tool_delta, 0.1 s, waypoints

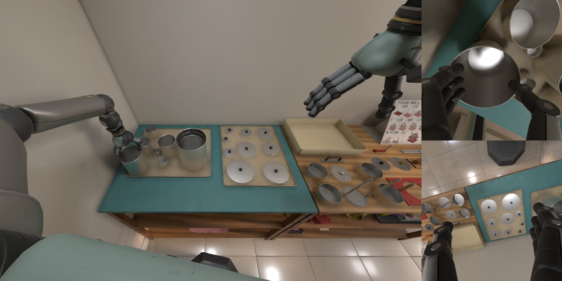R 311 205 285, 0 100 0, -98 0 18, 126, tips 0 -75 145, 23 74 147, 0 74 147, -23 74 147. L -427 645 504, 2 100 1, 82 -2 57, 73, tips 0 37 144, 23 -53 147, 0 -54 146, -23 -53 146. Base. Camera 802, 0 74 67, 100 0 0

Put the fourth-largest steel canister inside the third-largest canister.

R501499500500500500500t500500500 L500500493501500501552t500554489i500458484m500500500r500457484 B500500500
